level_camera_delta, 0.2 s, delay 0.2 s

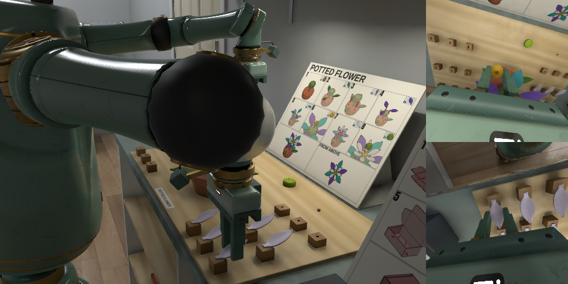R 31 387 585, 1 100 0, -37 0 93, 26. L 85 249 984, 2 100 3, 38 2 -93, 25. Base. Camera 434, 0 32 95, 100 1 0

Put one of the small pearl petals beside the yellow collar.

R500500499500500500491 L433485423499500501492
